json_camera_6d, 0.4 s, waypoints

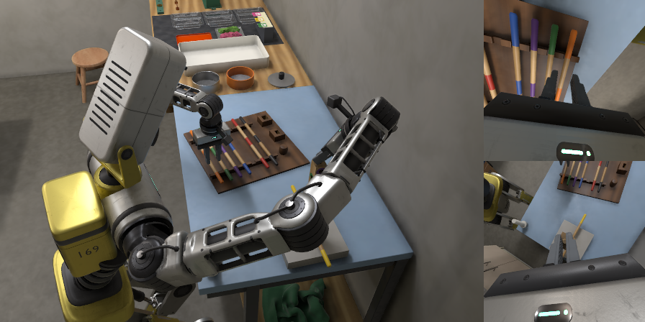R 190 -9 1029, -44 40 81, 59 -55 59, 8. L -95 -9 1395, -1 74 67, -91 28 -32, 26. Base. Camera 1005, 0 -74 -68
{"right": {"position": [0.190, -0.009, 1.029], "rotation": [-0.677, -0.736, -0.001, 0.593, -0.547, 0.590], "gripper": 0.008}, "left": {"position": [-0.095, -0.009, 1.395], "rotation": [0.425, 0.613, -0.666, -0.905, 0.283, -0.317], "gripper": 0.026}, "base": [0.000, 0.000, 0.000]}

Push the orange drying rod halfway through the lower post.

{"right": {"position": [0.191, -0.002, 1.035], "rotation": [-0.679, -0.734, 0.010, 0.593, -0.541, 0.597], "gripper": 0.000}, "left": {"position": [-0.094, -0.003, 1.400], "rotation": [0.425, 0.614, -0.666, -0.905, 0.281, -0.318], "gripper": 0.026}, "base": [0.000, 0.000, 0.000]}
